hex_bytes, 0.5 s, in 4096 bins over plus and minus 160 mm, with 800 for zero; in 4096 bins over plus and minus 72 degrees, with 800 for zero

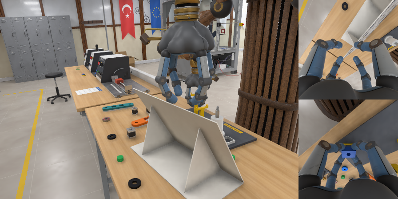R 250 430 1126, -1 100 0, -83 -1 -56, 38, tips 0 -29 178, 29 -1 178, 0 28 178, -29 0 179. L 89 169 511, 0 100 0, -40 0 91, 58, tips 0 39 179, 39 0 179, 0 -38 179, -39 0 179. Base. Camera 491, -2 33 94, 100 6 0

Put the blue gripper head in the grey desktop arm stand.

8078118218047FE801CC68007BA8188507DC81C7D085982279C82D824800800800800800800B47800800800800800800800800800800800800800800800
